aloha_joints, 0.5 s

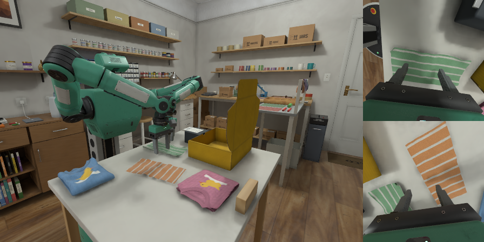R joints 125 18 -128 101 -58 62 65, 561 -63 78, 0 1 -100, -3 -100 -1, 63. L joints 114 37 -110 127 103 -69 -2, 432 99 59, 0 -11 -99, 100 6 -1, 78. Torso joints 473. Base. Camera 1094 -590 401, -60 76 -25, 78 62 0
[1.981, 0.652, -1.915, 2.213, 1.792, -1.200, -0.034, 0.71, 2.188, 0.311, -2.228, 1.756, -1.008, 1.089, 1.143, 0.57, 0.473, 0.000, 0.000, 0.000]

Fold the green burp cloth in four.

[1.974, 0.683, -1.911, 2.200, 1.799, -1.194, -0.066, 0.66, 2.220, 0.314, -2.238, 1.830, -0.971, 1.027, 1.538, 0.57, 0.472, 0.000, 0.000, 0.000]
